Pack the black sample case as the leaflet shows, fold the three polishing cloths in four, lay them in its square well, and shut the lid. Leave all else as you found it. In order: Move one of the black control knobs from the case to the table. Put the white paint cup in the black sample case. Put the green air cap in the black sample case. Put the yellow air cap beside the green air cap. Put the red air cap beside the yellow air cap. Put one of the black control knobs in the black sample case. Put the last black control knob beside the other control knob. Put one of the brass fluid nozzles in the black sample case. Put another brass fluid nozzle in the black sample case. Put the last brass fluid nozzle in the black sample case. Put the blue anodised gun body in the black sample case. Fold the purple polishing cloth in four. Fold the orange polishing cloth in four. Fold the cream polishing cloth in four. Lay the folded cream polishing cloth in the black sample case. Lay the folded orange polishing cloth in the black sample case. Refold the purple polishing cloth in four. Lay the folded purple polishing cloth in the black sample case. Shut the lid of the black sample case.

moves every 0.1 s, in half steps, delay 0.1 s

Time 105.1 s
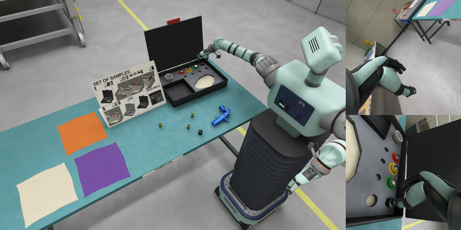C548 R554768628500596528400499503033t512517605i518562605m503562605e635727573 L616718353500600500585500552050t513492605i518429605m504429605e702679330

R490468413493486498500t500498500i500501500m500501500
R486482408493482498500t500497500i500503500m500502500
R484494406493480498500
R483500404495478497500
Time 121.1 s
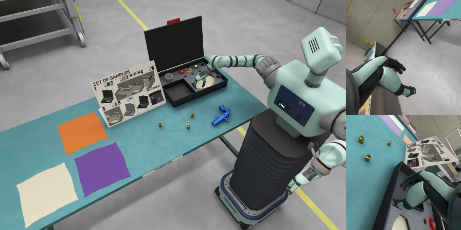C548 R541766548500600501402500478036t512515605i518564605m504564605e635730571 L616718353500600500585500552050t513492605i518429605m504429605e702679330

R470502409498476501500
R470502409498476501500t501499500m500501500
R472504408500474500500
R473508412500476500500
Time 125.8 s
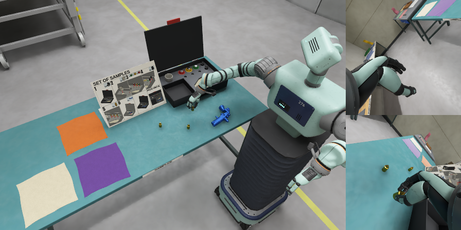C548 R530772512500600500413500451010t513527604i518549605m503551605e610741564 L616718353500600500585500552050t513492605i518429605m504429605e702679330

R512458561500510500500i499493498m501494498e528466527
R518480578502514499500t501512496e549478520
R519492589502518499500i499492497
R519494590500518500500
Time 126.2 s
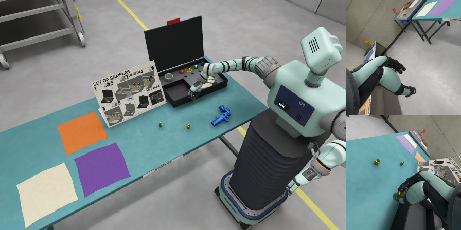C548 R533765527500600500409500459010t513527604i518549605m504551606e616733570 L616718353500600500585500552050t513492605i518429605m504429605e702679330

R521496590500518500500
R520498592502518499500
R519496590502516499500e542492501
R519496590500516500500
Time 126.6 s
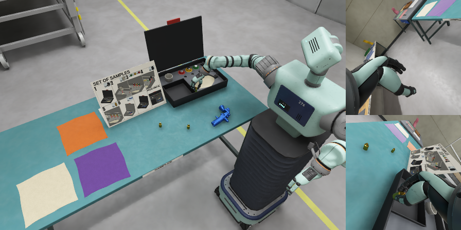C548 R537764548500600500404500472010t513527604i518549605m504551606e628730572 L616718353500600500585500552050t513492605i518429605m504429605e702679330

R519496590502518499500
R519496590502518499500
R519494589503518501500
R519494589503518501500
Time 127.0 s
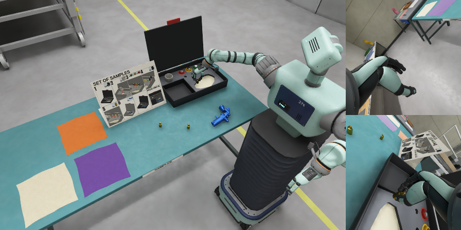C548 R541764568500600499401500485010t513527604i518549605m504551606e635728572 L616718353500600500585500552050t513492605i518429605m504429605e702679330

R521496590502516499500e513496500
R521496590500516500500
R519496590500518500500
R519496589502518499500
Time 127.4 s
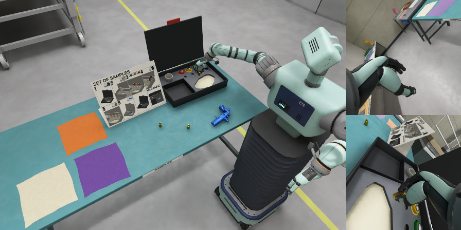C548 R545764589500600499400500498010t513527604i518549605m504551606e638726572 L616718353500600500585500552050t513492605i518429605m504429605e702679330

R518500587502518499500
R515508584502516499500
R510530575i500494498
R506548561
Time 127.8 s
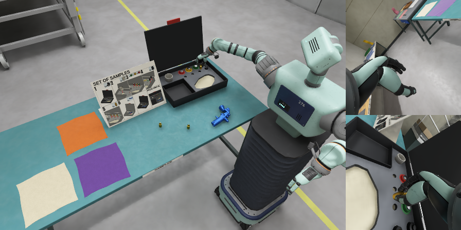C548 R549765606500600499400500509010t513527604i518549605m504551606e636725574 L616718353500600500585500552050t513492605i518429605m504429605e702679330

R503544541503502501500
R501528523
R501512508
hold
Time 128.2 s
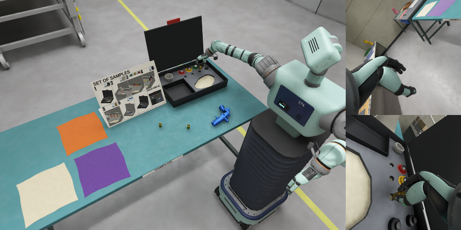C548 R549775617500600499401500510010t513527604i518549605m504551606e631728573 L616718353500600500585500552050t513492605i518429605m504429605e702679330

R501496497502500499500
hold
hold
R499500498503500501500
R499504496505500503500
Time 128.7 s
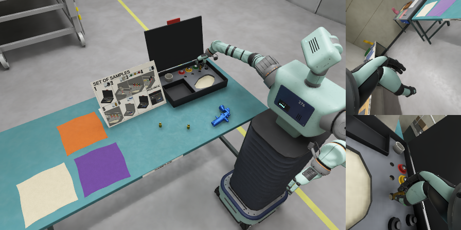C548 R550775617500600500401500510010t513527604i518549605m504551606e631729573 L616718353500600500585500552050t513492605i518429605m504429605e702679330

R499506496505500503500
R499504496505500503500
R498504494505500503500
R501506496505500503500
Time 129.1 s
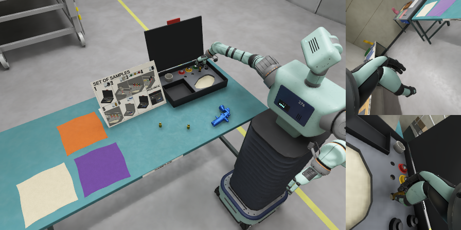C548 R549776616498600503401498510010t513527604i518549605m504551606e632731571 L616718353500600500585500552050t513492605i518429605m504429605e702679330

R501508497m500493497
R499506498
R500506500
R500508500
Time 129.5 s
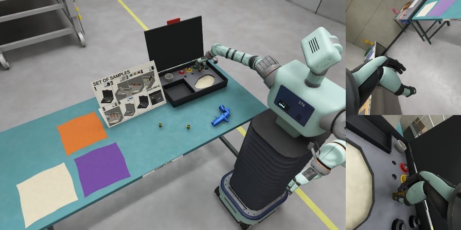C548 R549778616497600506401496510010t513527604i518549605m504551606e632732570 L616718353500600500585500552050t513492605i518429605m504429605e702679330

R501508497
R501508497
hold
hold
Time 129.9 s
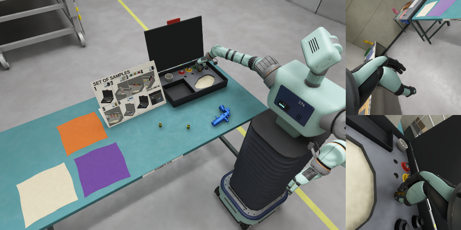C548 R549781616497600506401496510010t513527604i518549605m503551606e631733570 L616718353500600500585500552050t513492605i518429605m504429605e702679330

hold
Rt501506498i499497499m500496498
Rt500499500i500499500m500499500
Ri500501500m500501500
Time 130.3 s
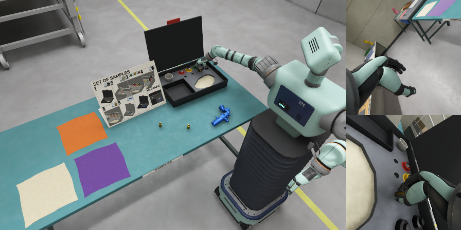C548 R549781616497600506401496510011t514527604i518549605m503551606e631734570 L616718353500600500585500552050t513492605i518429605m504429605e702679330

Rt500499500i500502500m500502500
Rt500499500i500503500m500503500
Rt500498500i500503500m500503500
Rt500495500i500506500m500505500
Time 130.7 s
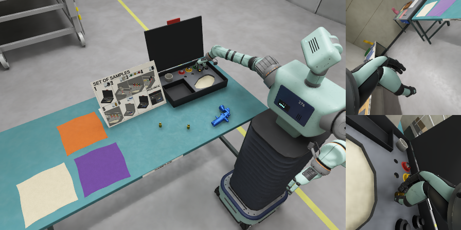C548 R549781616497600506401496510015t513525604i518551605m503554606e631734570 L616718353500600500585500552050t513492605i518429605m504429605e702679330

Rt500497500
Ri500504500
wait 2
Rm500500499
hold
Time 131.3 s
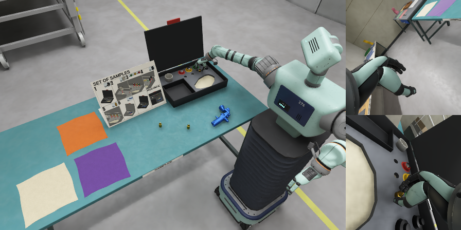C548 R549781616497600506401496510024t513521604i518557605m503558606e631734570 L616718353500600500585500552050t513492605i518429605m504429605e702679330

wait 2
R500484500
R499468498t499499500i500501500e503492503
R497450486500498500500
R494436470497494499500t500497500i500503500m500503500
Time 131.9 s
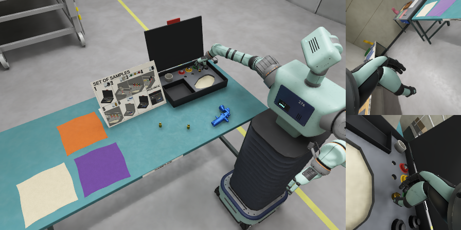C548 R549777615497600506401496510024t513521604i518558605m503558605e632733570 L616718353500600500585500552050t513492605i518429605m504429605e702679330

R491444446495492497500t500497500
R486458425494488496500
R485464416492486496500t500496500i500504500m500503500
R482468415492486496500t500497500i500503500
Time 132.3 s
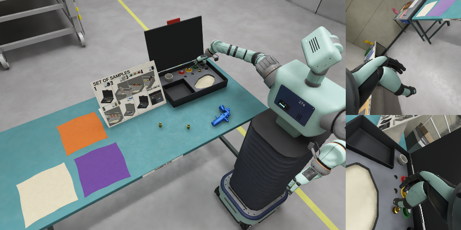C548 R547767605499600504400498504029t513518604i518560605m503561605e636727572 L616718353500600500585500552050t513492605i518429605m504429605e702679330

R482480413495486497500t500497500m500502500
R482490409496486499500i500501500m500502500
R482496409498486501500e494512496
R481498410498484501500
